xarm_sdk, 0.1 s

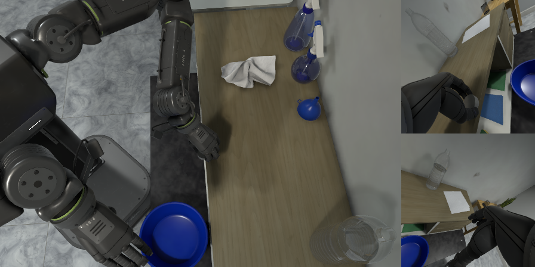R 472 34 626, 0 0 -100, 100 0 0, 81, tips 13 -10 103, 18 89 104, 3 90 105, -11 90 102, -24 88 86. L 408 301 357, 0 0 -100, -100 -7 0, 25, tips 13 -22 104, 17 -58 105, 3 -59 105, -10 -53 102, -23 -55 92. Camera 613 83 1174, -28 29 -91, 75 66 -2
right.set_servo_cartesian([472.2, 34.1, 626.1, -179.9, 0.1, 90.0])
right.set_gripper_position(850)
right.move_thumb(12.5, -10.3, 103.3)
right.move_index(17.8, 89.0, 104.3)
right.move_middle(3.3, 89.6, 105.3)
right.move_ring(-10.6, 89.9, 102.2)
right.move_little(-23.7, 87.8, 85.8)
left.set_servo_cartesian([407.6, 301.2, 356.6, 180.0, 0.2, -86.0])
left.set_gripper_position(260)
left.move_thumb(12.9, -21.6, 104.0)
left.move_index(17.2, -58.4, 105.3)
left.move_middle(3.1, -59.3, 104.9)
left.move_ring(-10.4, -53.0, 102.2)
left.move_little(-23.1, -54.7, 91.6)

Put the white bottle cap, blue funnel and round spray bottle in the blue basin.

right.set_servo_cartesian([472.3, 34.1, 626.1, -180.0, 0.0, 90.0])
left.set_servo_cartesian([401.3, 238.7, 336.8, 179.9, 0.1, -89.5])
left.set_gripper_position(105)
left.move_thumb(12.9, -33.6, 101.0)
left.move_index(16.9, -50.3, 103.5)
left.move_middle(3.3, -54.3, 103.3)
left.move_little(-22.9, -55.4, 91.6)
